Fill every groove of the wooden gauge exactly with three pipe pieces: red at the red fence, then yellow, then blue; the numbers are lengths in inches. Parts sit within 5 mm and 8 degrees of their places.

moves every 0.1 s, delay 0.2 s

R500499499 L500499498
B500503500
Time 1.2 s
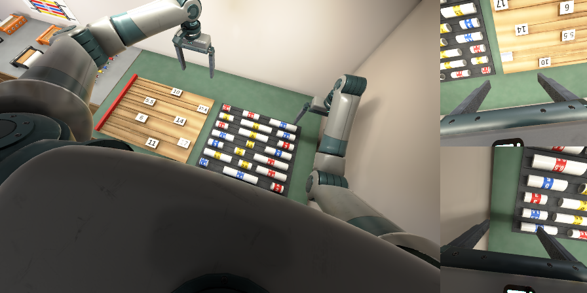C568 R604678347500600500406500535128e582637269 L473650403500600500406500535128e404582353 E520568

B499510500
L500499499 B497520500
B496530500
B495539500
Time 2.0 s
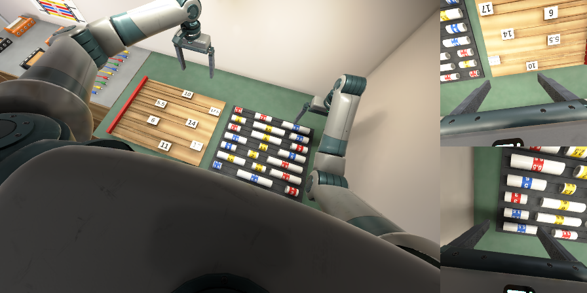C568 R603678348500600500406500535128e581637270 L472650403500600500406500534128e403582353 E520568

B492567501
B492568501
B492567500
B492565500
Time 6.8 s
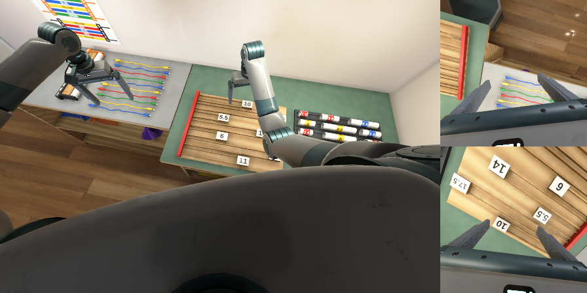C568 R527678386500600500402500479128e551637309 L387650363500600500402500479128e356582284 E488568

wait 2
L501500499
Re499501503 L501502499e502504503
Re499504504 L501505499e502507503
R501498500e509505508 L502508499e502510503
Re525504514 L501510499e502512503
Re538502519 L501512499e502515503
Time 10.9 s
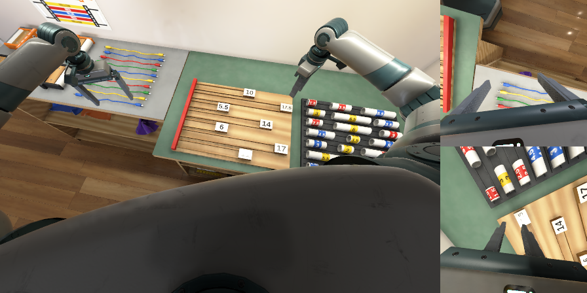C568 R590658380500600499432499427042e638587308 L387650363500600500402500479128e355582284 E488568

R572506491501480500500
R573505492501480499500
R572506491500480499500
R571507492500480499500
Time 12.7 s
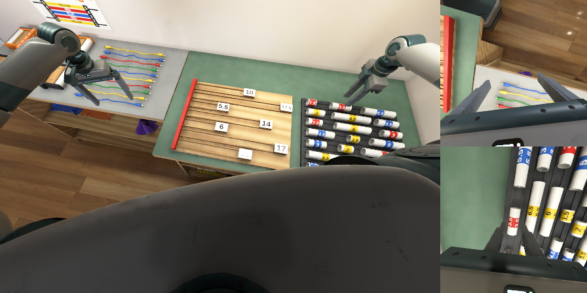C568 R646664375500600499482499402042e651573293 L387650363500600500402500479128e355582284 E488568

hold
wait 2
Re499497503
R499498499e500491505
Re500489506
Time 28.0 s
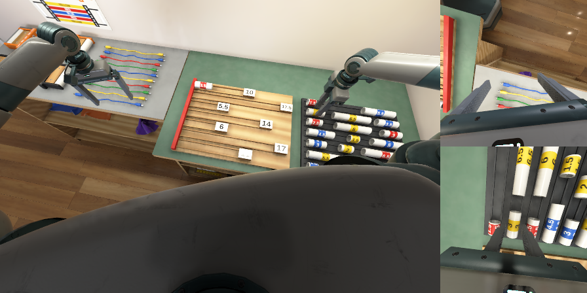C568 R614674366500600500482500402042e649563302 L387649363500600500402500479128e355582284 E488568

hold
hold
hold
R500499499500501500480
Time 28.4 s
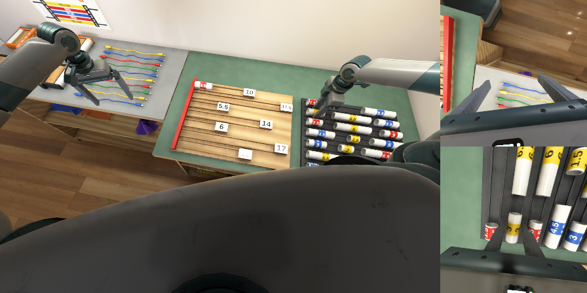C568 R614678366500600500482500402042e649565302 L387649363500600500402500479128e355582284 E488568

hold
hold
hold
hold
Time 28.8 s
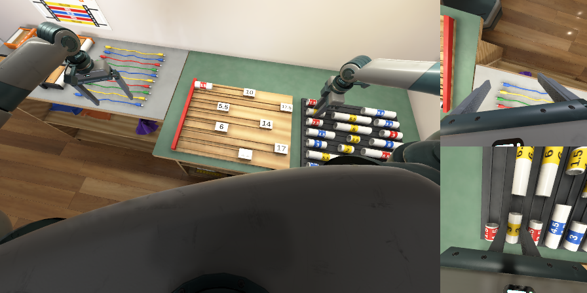C568 R614678366500600500481500402032e649565302 L387649363500600500402500479128e355582284 E488568

hold
R499487499
R497474500
R484461504
R467458509
R450467514
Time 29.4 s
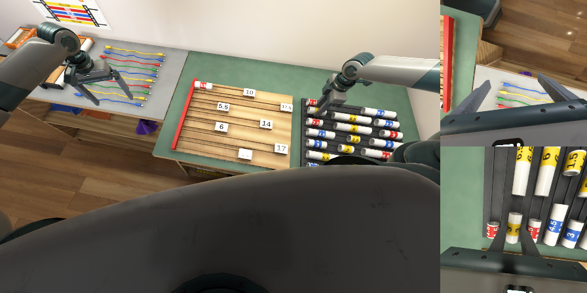C568 R613672367500600500481500402032e650563301 L387649363500600500402500479128e355582284 E488568

R439479519e477507536
R432491521
R430496521
R429498521
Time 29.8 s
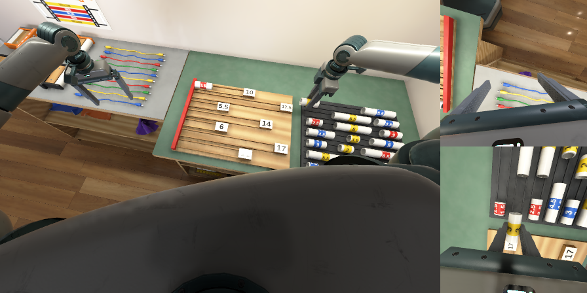C568 R595663373500600500481500402032e644564310 L387650364500600500402500479128e355582284 E488568

R430498521
R430498521
R430499521
R429499521501500500500e448512542
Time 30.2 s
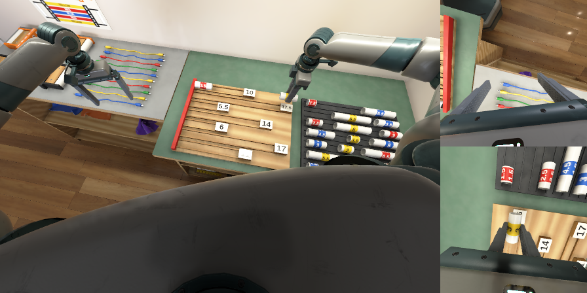C568 R572663380500600499481499402032e631570324 L387650363500600500402500479128e355582284 E488568

R430499521
R430498521
R430498521
R430499521
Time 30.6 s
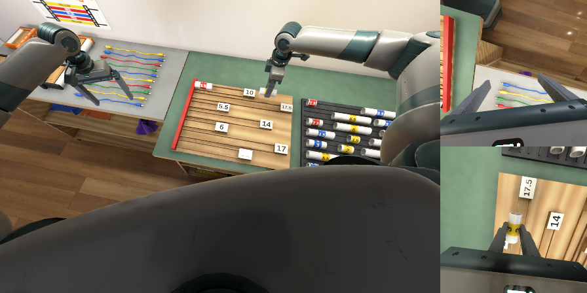C568 R549663387500600500481500402032e614574337 L387650363500600500402500479128e355582284 E488568

R430499521
R430499521e431506528
R430500521
R431502521
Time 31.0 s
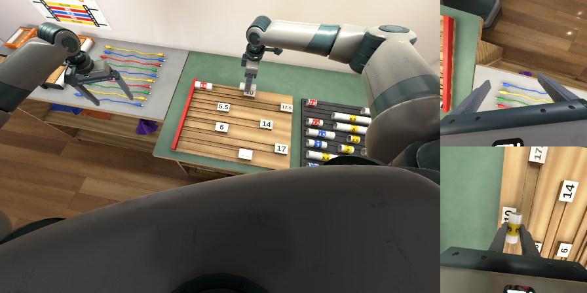C568 R525664394500600499481499402032e594577347 L387650363500600500402500479128e356582284 E488568

R435506520
R446508516
R460509511
R478507506
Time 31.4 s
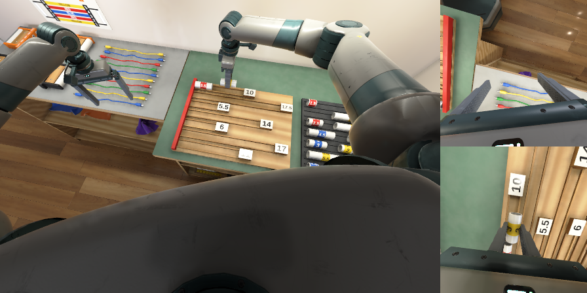C568 R504665401500600499481499402032e571579353 L387650363500600500402500479128e356582283 E488568

hold
hold
R501499499
R501499499
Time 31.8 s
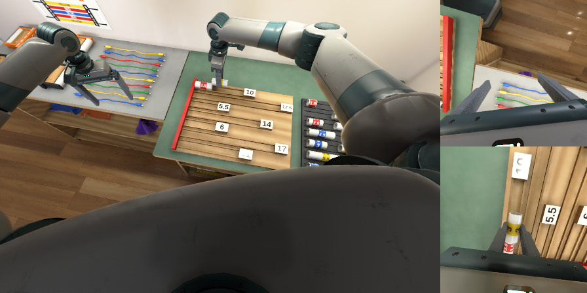C568 R498667403500600500481500402032e565580353 L387650363500600500402500479128e356582283 E488568

hold
hold
hold
R503499499
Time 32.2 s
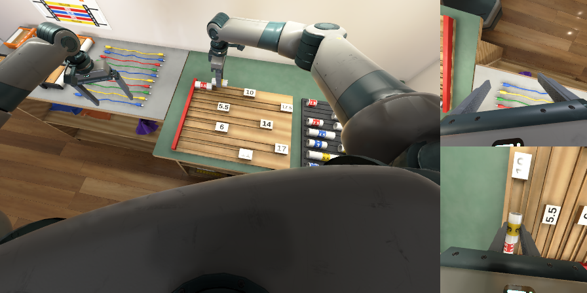C568 R498667403500600500481500402032e565581353 L387650363500600500402500479128e356582283 E488568

hold
hold
hold
hold
R501507500
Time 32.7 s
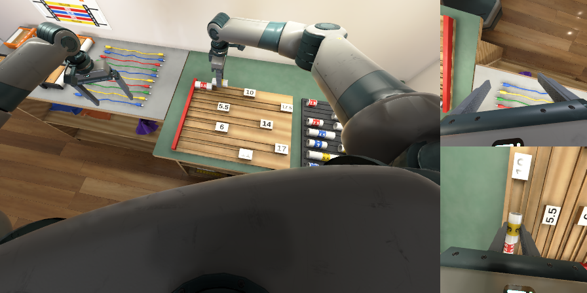C568 R498667403500600500481500402032e565581353 L387650363500600500402500479128e356582283 E488568

R501514501
R501521501
R500521501
R499519500
R498515499
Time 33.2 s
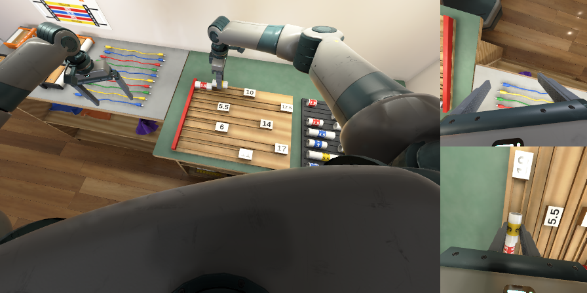C568 R498672404500600500481500402032e563584352 L387650363500600500402500479128e356582283 E488568

R499510499
R499506499500500500510
hold
hold
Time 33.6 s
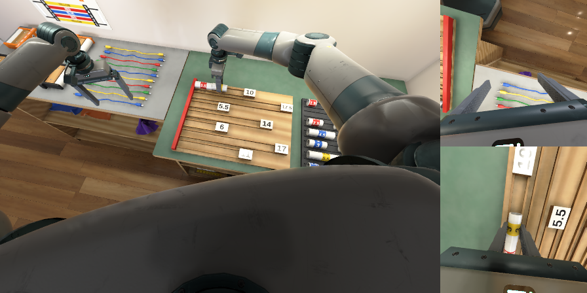C568 R498677404500600500481500402033e561586351 L387650363500600500402500479128e356582283 E488568

hold
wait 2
R501486499e500491503
R504474499e506484506
R516461496
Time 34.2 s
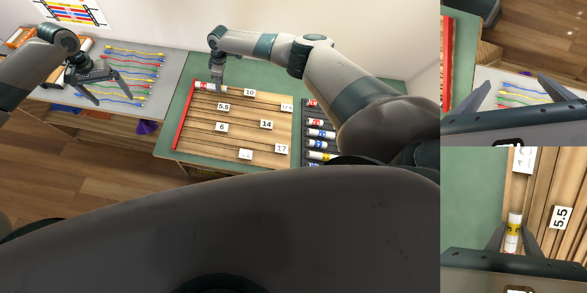C568 R497678404500600500481500402042e561586351 L387650363500600500402500479128e356582283 E488568

R532459490
R551467486
R562479483500499500500
R569490481
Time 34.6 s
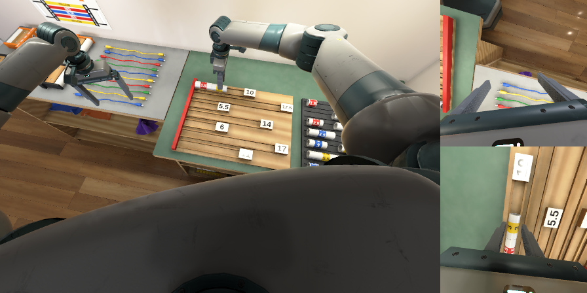C568 R503666402500600500481501402042e573579352 L387650363500600500402500479128e356582283 E488568

R571495480
R571498480499500500500e561494479
R571499480e558492477
R570500480e556492474
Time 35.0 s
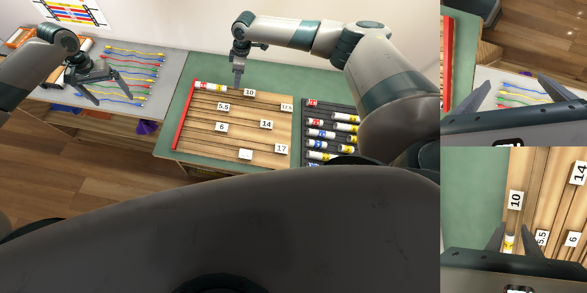C568 R525663397500600501482501402042e596577347 L387650363500600500402500479128e355582283 E488568

R570499480e554491472
R570499480e551492470
R570498480e549490468
R570499480e547489466
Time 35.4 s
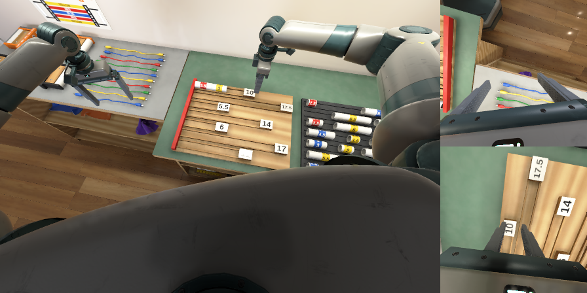C568 R548663391500600501481501402042e615573337 L387650363500600500402500479128e355582284 E488568

R570499480
R570499480
R570499480
R570499481
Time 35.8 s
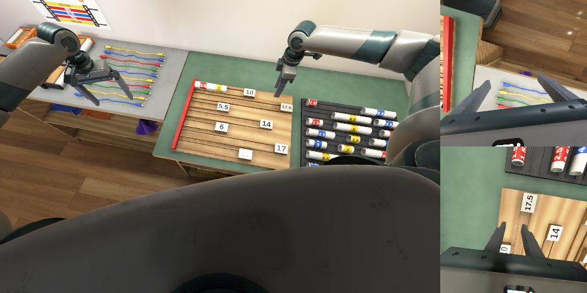C568 R571663385500600500482500402042e631570325 L387650363500600500402500479128e355582284 E488568

R570499480
R569498480
R569498480
R569499480
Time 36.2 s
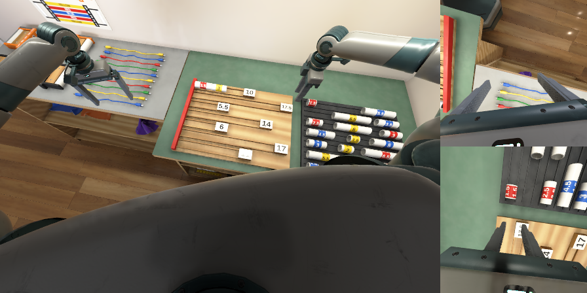C568 R594663379500600500482500402042e643565312 L387650363500600500402500479128e355582284 E488568

R570499481
R569499480
R569498480
R569498480
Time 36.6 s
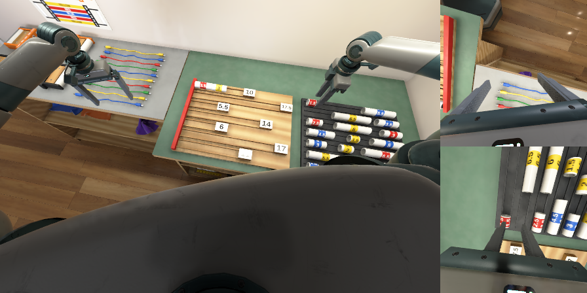C568 R617663372500600500482500402042e651560300 L387650363500600500402500479128e355582284 E488568

R570498481
R569498481
R569498480
R569498480
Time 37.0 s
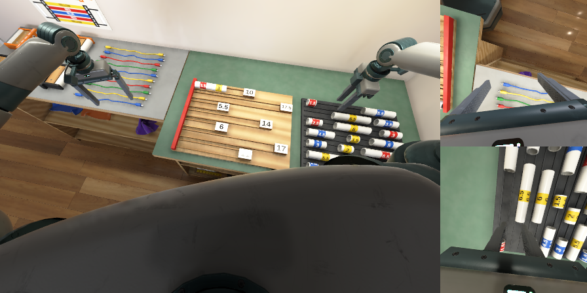C568 R641663366500600500482500402042e655556290 L387650363500600500402500479128e355582284 E488568

R569498480
R570499480
R569500480
R568502480
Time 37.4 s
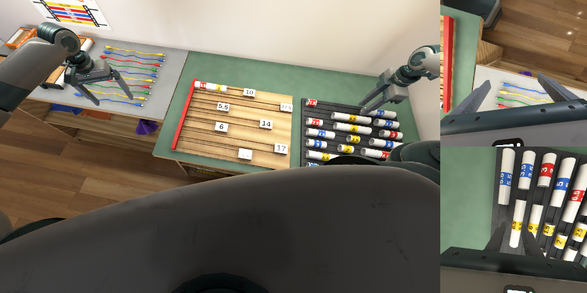C568 R663663360500600500482500402042e657554285 L387650364500600500402500479128e355582284 E488568

R565505482
R554508485
R540509488
R523506492
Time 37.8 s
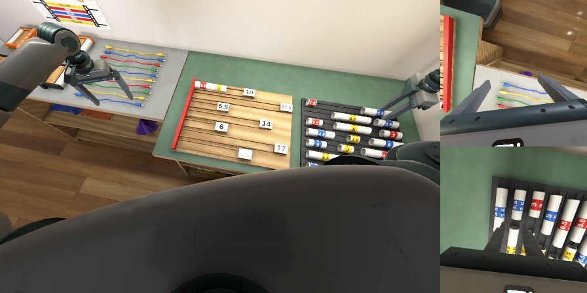C568 R686664354499600500481500402042e657555286 L386650364500600500402500479128e355582284 E488568

hold
hold
hold
R499499499
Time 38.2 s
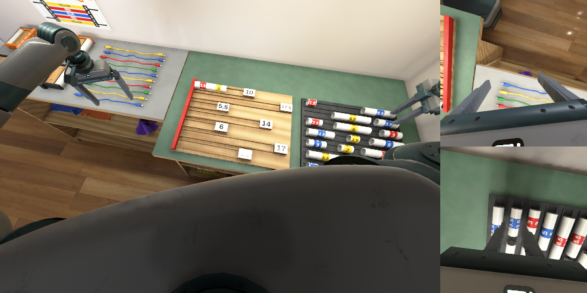C568 R694666352500600500481500402042e656557287 L386650364500600500402500479128e355582284 E488568

hold
R499505499
R498514497
R498523496500501500500
R498526497
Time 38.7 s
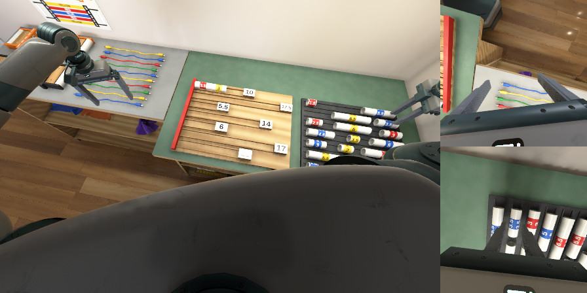C568 R694667352500600500481500402042e656558288 L386650364500600500402500479128e355582284 E488568

R499524498
R499518499
R499511499
hold
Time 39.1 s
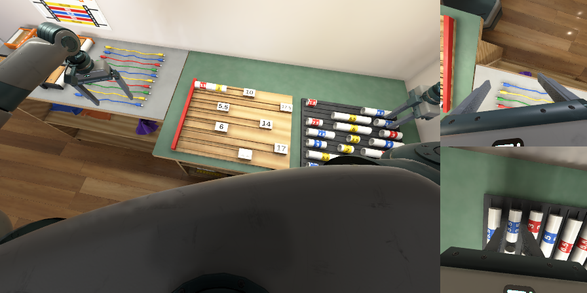C568 R694676351500600500481500402042e654563291 L386650364500600500402500479128e355582284 E488568

hold
hold
R499499499500500500480
hold
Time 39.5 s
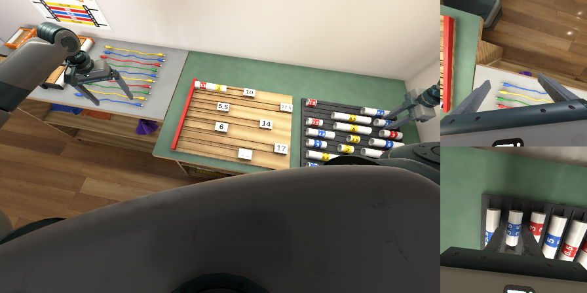C568 R694678351500600500481500402042e654564291 L386650364500600500402500479128e355582284 E488568

hold
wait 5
R498498499
hold
hold
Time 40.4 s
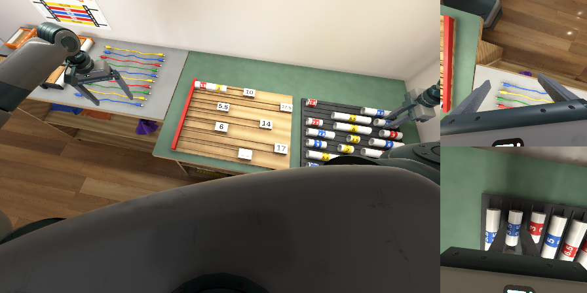C568 R694678351500600500481500402032e654565292 L386650364500600500402500479128e355582284 E488568

hold
R499486499
R496473499
R484460503
R467456507
